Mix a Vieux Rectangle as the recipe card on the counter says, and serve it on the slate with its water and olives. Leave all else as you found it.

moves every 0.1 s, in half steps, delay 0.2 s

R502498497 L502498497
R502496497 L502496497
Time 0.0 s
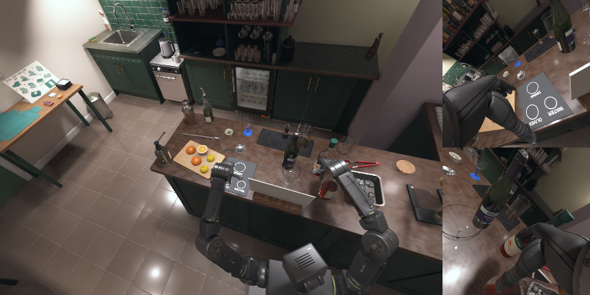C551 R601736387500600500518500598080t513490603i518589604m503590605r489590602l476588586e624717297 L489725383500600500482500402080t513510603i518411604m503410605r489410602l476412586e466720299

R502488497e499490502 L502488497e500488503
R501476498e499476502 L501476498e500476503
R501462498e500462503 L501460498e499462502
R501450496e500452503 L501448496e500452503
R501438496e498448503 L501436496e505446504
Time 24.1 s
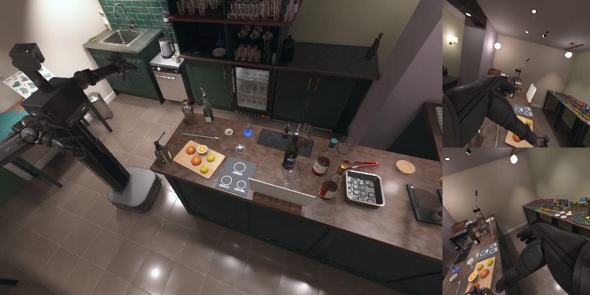C551 R310675409577550541548499412080t513490603i518589604m503590605r489590602l476588586e198673385 L345664527518546413405531496080t513510603i518411604m503410605r489410602l476412586e290696622

B495564464
B495566463
B496568461
B496569461
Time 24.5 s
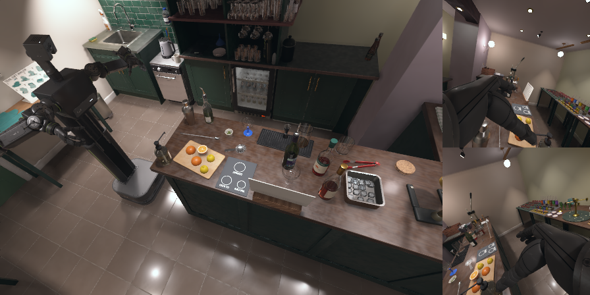C551 R305675426580550533538499408080t513490603i518589604m503590605r489590602l476588586e191673414 L352664540509546412405531506080t513510603i518411604m503410605r489410602l476412586e307696639

B496569461
B495569461
B496569460
B496569461
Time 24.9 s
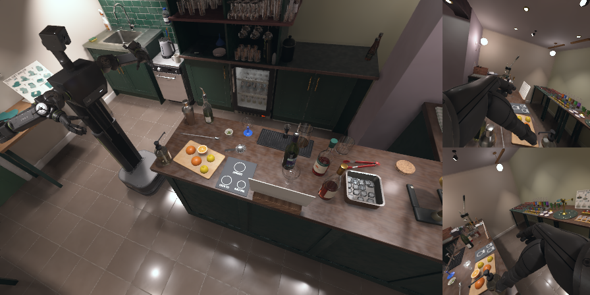C551 R301675445584550523527499404080t513490603i518589604m503590605r489590602l476588586e186673446 L361664553499546411407531517080t513510603i518411604m503410605r489410602l476412586e328696657

B496568461
B495566462
B496564463
B496562465
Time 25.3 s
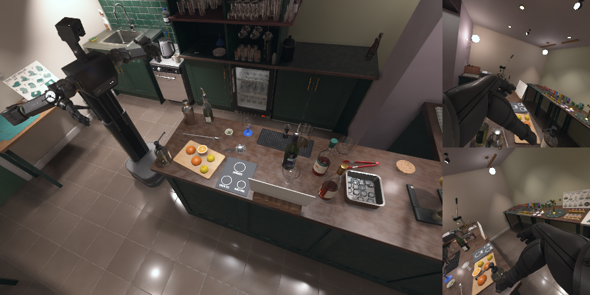C551 R299675464586550513516499401080t513490603i518589604m503590605r489590602l476588586e185673478 L372664564488546412409531528080t513510603i518411604m503410605r489410602l476412586e351696671

B496559467
B496556468
B496553470
B496549472
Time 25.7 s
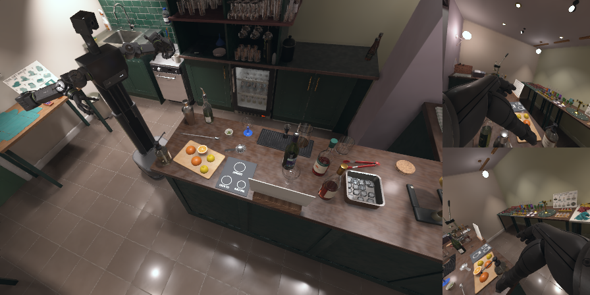C551 R300675481587550504505499400080t513490603i518589604m503590605r489590602l476588586e188673506 L382664573479546414413531537080t513510603i518411604m503410605r489410602l476412586e372696681

B496545474
B497541476
B497537479
B497532482
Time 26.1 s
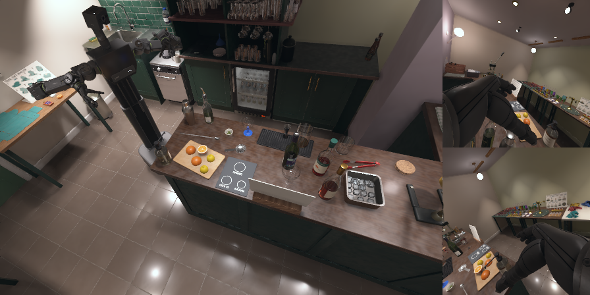C551 R301675495587550497497499400080t513490603i518589604m503590605r489590602l476588586e191673528 L391664580472546416416531544080t513510603i518411604m503410605r489410602l476412586e389696688

B498526485
B499521488
B499516491
B499511494
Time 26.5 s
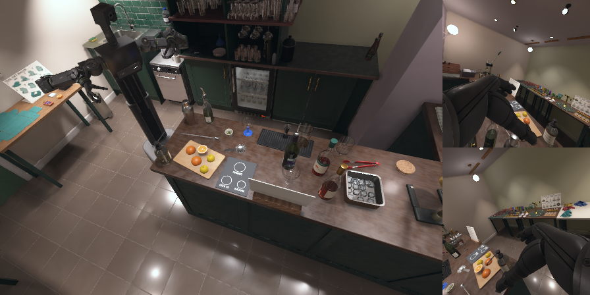C551 R303675503586550492492499400080t513490603i518589604m503590605r489590602l476588586e194673541 L397664583468546417418531549080t513510603i518411604m503410605r489410602l476412586e399696691

B499506497
B499503498
B500505497
B501511494
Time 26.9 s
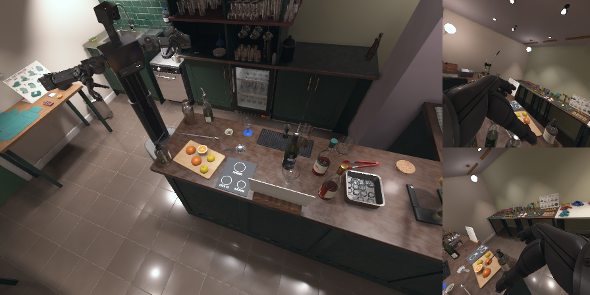C551 R304675506586550491490499400080t513490603i518589604m503590605r489590602l476588586e195673544 L399664584467546418419531550080t513510603i518411604m503410605r489410602l476412586e402696692

B501518491
B501524488
B502529485
B503534481
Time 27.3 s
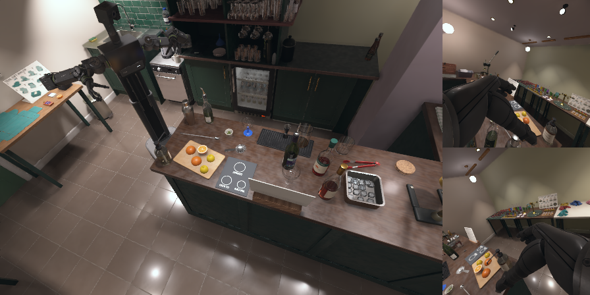C551 R304675507586549490488499401080t513490603i518589604m503590605r489590602l476588586e198673550 L400663584465547419420531552080t513510603i518411604m503410605r489410602l476412586e408696693

B503539479
B503543476
B503547474
B504552472
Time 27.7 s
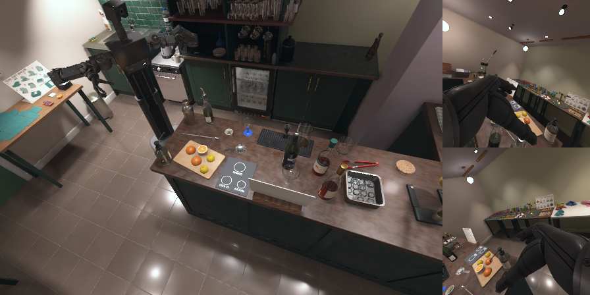C551 R309675516586550485483499401080t513490603i518589604m503590605r489590602l476588586e206673565 L410664587461546421423531556080t513510603i518411604m503410605r489410602l476412586e424696695

B504556470
B504559468
B505562467
B505564466
